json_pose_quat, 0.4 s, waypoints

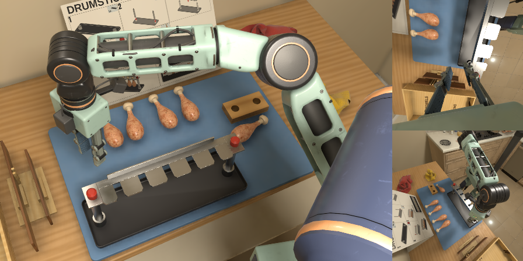R 331 482 216, -1 1 -100, -77 -63 0, 34. Base. Camera -194 403 1037, 55 -15 -82, -18 -98 6
{"arm": {"position": [0.331, 0.482, 0.216], "rotation": [0.001, -0.904, 0.427, 0.005], "gripper": 0.034}, "base": [0.000, 0.000, 0.000]}

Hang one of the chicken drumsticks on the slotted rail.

{"arm": {"position": [0.428, 0.467, 0.167], "rotation": [0.000, -0.990, 0.142, -0.005], "gripper": 0.051}}
